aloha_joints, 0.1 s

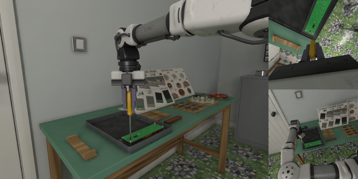R joints -66 99 89 101 80 89 41, 732 130 162, 0 -1 -100, -97 -24 0, 19. Torso joints 607. Base. Camera 529 595 299, 36 -92 -16, -93 -37 -2
[-1.148, 1.734, 1.559, 1.760, 1.403, 1.551, 0.718, 0.17, 0.607, 0.000, 0.000, 0.000]

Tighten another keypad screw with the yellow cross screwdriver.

[-1.154, 1.766, 1.583, 1.773, 1.377, 1.516, 0.167, 0.08, 0.607, 0.000, 0.000, 0.000]
